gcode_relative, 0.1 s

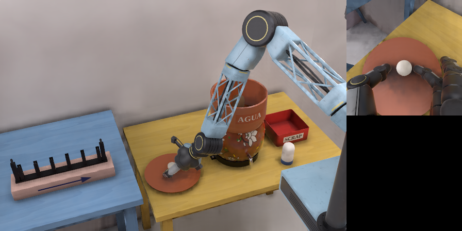R 632 448 43, 52 36 -77, 59 -80 3, 57, tips 0 -46 175, 30 99 175, 0 34 177, -30 104 173. Camera -663 785 1286, 78 -21 -59, -29 -96 -5

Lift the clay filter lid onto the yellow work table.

G91 G1 X0.0 Y0.0 Z0.0 A0.0 B0.0 C0.0 S59.9
M100 (thumb) 0.0 3.0 0.7
